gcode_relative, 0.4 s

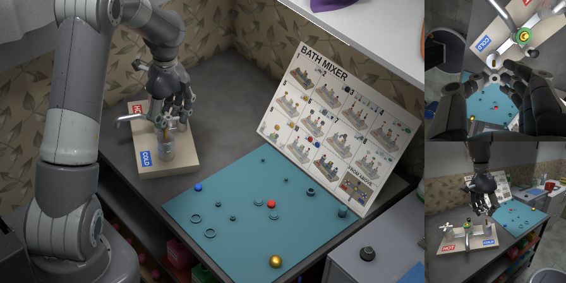R 527 303 180, 0 0 -100, 97 25 0, 22, tips 0 -24 175, 30 24 179, 0 21 177, -30 22 178. Base. Camera -219 -719 1343, 47 53 -71, 75 -66 0

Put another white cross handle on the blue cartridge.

G91 G1 X-3.5 Y4.4 Z0.6 A-0.4 B0.1 C-0.7 S7.7
